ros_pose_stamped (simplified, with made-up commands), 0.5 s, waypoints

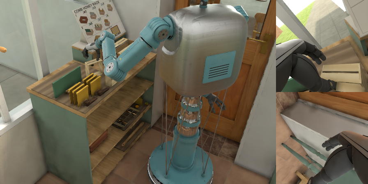R 60 -292 609, -85 -6 -52, 23 -93 -27, 96, tips 15 -12 123, 21 106 124, 4 106 125. L 480 465 955, 20 -1 -98, -62 -77 -12, 55, tips 15 -12 125, 24 -82 126, 7 -82 125. Base. Camera -1067 863 1822, 74 -35 -58, -41 -91 3
right_pose: {position: {x: 0.0601, y: -0.2918, z: 0.6087}, orientation: {x: -0.855, y: -0.171, z: 0.485, w: 0.062}}
right_gripper: {position: 0.0960}
right_thumb: {thumb_x: 0.0150, thumb_y: -0.0120, thumb_z: 0.1231}
right_index: {index_x: 0.0212, index_y: 0.1057, index_z: 0.1242}
right_middle: {middle_x: 0.0041, middle_y: 0.1063, middle_z: 0.1253}
left_pose: {position: {x: 0.4795, y: 0.4650, z: 0.9547}, orientation: {x: -0.937, y: 0.336, z: -0.094, w: 0.029}}
left_gripper: {position: 0.0547}
left_thumb: {thumb_x: 0.0152, thumb_y: -0.0119, thumb_z: 0.1246}
left_index: {index_x: 0.0242, index_y: -0.0815, index_z: 0.1258}
left_middle: {middle_x: 0.0066, middle_y: -0.0816, middle_z: 0.1254}
base: {forward: 0.0000, left: 0.0000, turn_left: 0.000}

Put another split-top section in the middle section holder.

right_pose: {position: {x: 0.0601, y: -0.2918, z: 0.6086}, orientation: {x: -0.855, y: -0.171, z: 0.485, w: 0.062}}
left_pose: {position: {x: 0.4948, y: 0.4540, z: 0.9503}, orientation: {x: -0.801, y: 0.598, z: -0.004, w: 0.002}}
left_gripper: {position: 0.0546}
left_thumb: {thumb_x: 0.0152, thumb_y: -0.0117, thumb_z: 0.1246}
left_index: {index_x: 0.0242, index_y: -0.0817, index_z: 0.1258}
base: {forward: -0.0001, left: 0.0001, turn_left: 0.000}
